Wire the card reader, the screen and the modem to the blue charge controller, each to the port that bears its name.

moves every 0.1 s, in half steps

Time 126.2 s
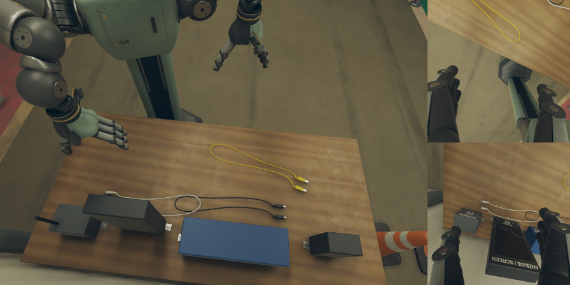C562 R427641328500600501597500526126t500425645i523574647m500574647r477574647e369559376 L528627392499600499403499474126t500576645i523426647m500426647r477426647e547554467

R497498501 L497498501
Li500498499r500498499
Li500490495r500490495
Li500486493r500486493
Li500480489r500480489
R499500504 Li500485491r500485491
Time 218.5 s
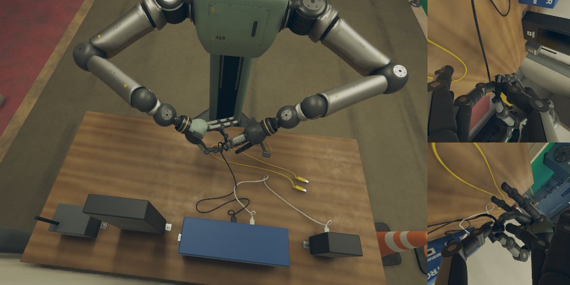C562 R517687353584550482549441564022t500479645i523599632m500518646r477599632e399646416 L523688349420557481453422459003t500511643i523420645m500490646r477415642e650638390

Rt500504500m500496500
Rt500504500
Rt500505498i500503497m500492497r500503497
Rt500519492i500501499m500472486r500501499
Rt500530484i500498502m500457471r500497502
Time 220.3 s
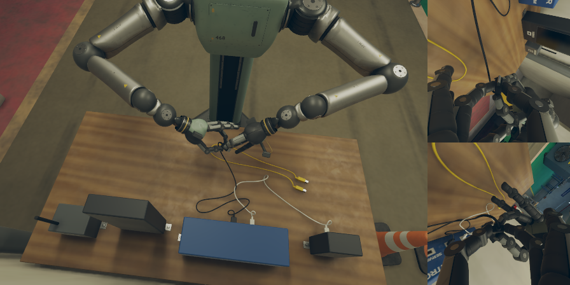C562 R517687353584550482549441564014t500483644i523579645m500515646r477584642e399646416 L522688349420557481453422459003t500511643i523420645m500490646r477415642e650638390

Ri500500499r500496502 Lt500483492i500499500m500530483
Rm500464479r500496502 Lt500499500i500499500m500501500
Rr500496502 Lt500501500m500500501
Ri500499500m500464478 Lm500500499
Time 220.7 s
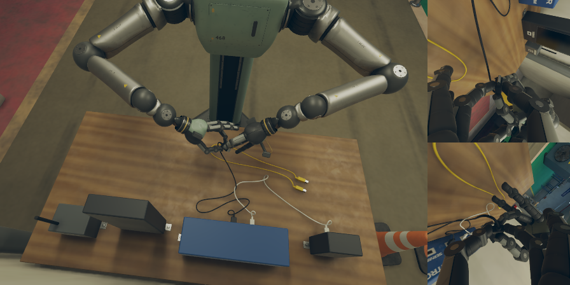C562 R517687353584551482549441564014t500483644i523579644m500515646r477580644e399646416 L523688349420557481453422459007t500513644i523420644m500488647r477415642e650638390

Lt500500499m500500499
Lt500500499m500500499
Lt500504499i500499499m500496499r500499499
Lt500509500i500488493m500491499r500491494
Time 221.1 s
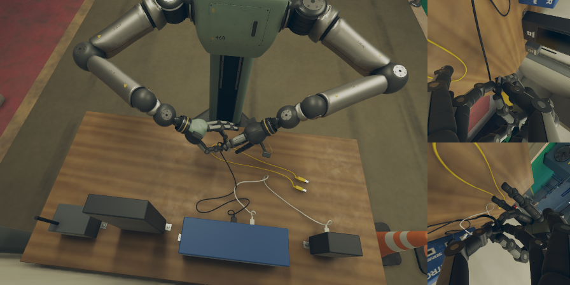C562 R517687353584550482549441564014t500483644i523578645m500515646r477579645e399646416 L523688349420557481453422459012t500516644i523419644m500486646r477415642e650638390

Lt500511501i500484490m500492500r500487491
Lt500506501i500483489r500486490
Lt500502501i500488491m500499501
Lt500499501i500492494r500494495
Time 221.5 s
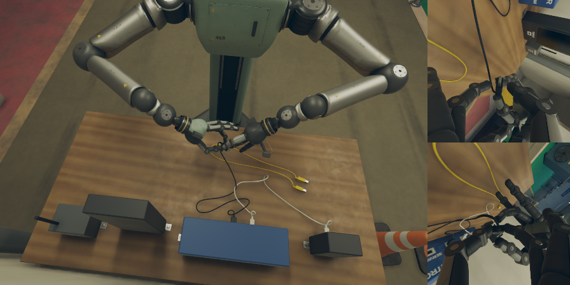C562 R517687353584550482549441564014t500483644i523578645m500515646r477579645e399646416 L523688349420557481453422459025t500523645i523401632m500480647r477401632e650638390

L512488506
L536472511i500497497
R488498504498502502500 L558450513r500498498
R468500507498508506500 L572430512498498498500r500499499
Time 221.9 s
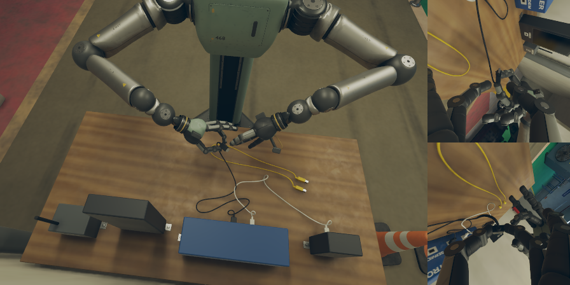C562 R515687354584551480551442564014t500483644i523578645m500515646r477579645e398645417 L532680351420557481453422459024t500522645i523398630m500480647r477398630e656634396

R446504495496516512500 L566416505496494494500
R425508474494526518500 L548406495494492492500r500498498
R413510458492532522500 L504414482492490492500r500498498
R409510452492534522500 L445442471492490492500
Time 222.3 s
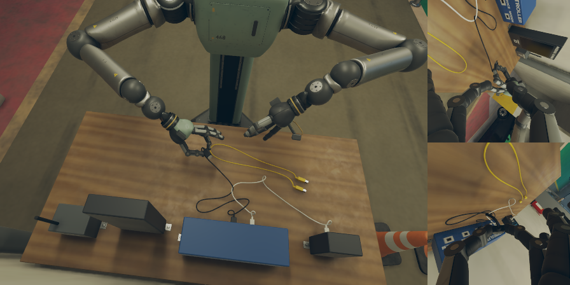C562 R498689347570561462570453554014t500483644i523578645m500515646r477579645e393641424 L538662349425560472452422460024t500522645i523398629m500480647r477399631e661625402

R411510452492536522500 L403466466494490492500
R413510452492536522500 L387474464494490492500
R413508456490534522500 L387476466492490494500e390464402
R415506458491534524500 L391478470492490494500
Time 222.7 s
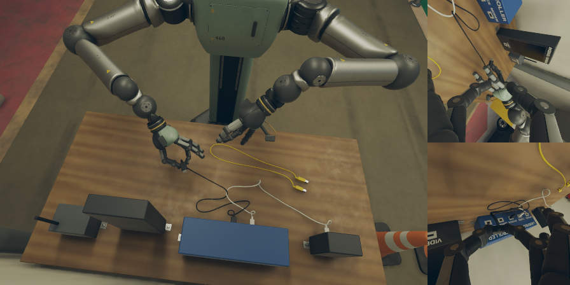C562 R478692335546568443588469535014t500483644i523578645m500515646r477579645e391639428 L514657340431562464451423460024t500522645i523398629m500480647r477399631e641620379

R415508458493534524500e500492496 L391478470492490494500
R419508456492534522500e504492488 L393480470494490494500
R417510452493536524500 L391480466494490494500
R419512454492534522500 L393480468492490494500
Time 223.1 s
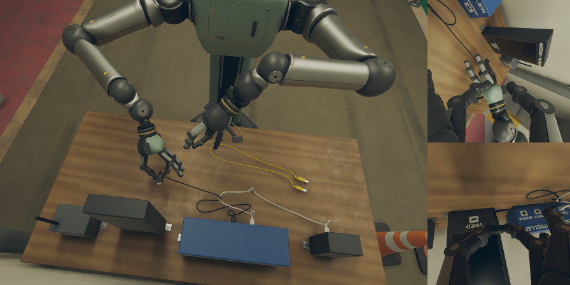C562 R462694326521570431598485515014t500483644i523578645m500515646r477579645e391637427 L493653333436564458450423460024t500522645i523398629m500480647r477399631e613612366

R429520447492528520500 L391478468492490494500
R449536437494520514500 L391478468494490494500
R469542437498512508500 L405480472494492496500
R487536450498506504500 L428486480494494496500
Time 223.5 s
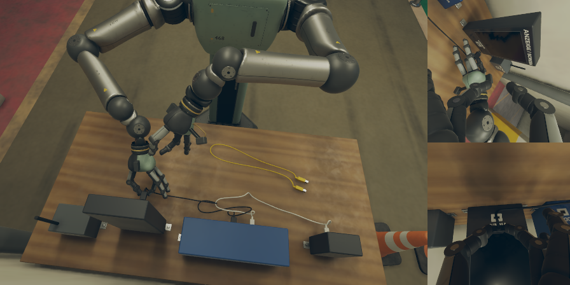C562 R448703311502568427600495499014t500483644i523578645m500515646r477579645e395642421 L467649325442565450449424460024t500522645i523398629m500480647r477399631e586606363

R499520470 L460490487
R504506490 L486492498498498500500
hold
R504498502
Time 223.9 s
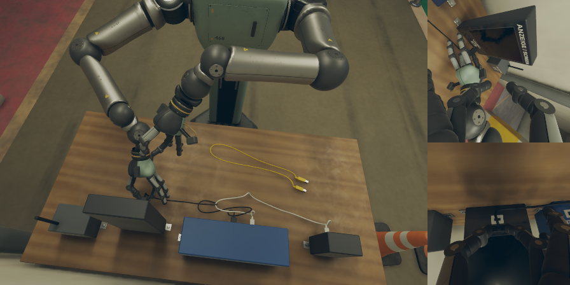C562 R448704308502568426600496498014t500483644i523578645m500515646r477579645e397643419 L463647324444564448449424460024t500522645i523398629m500480647r477399631e578604364

hold
hold
R502498502
hold
hold
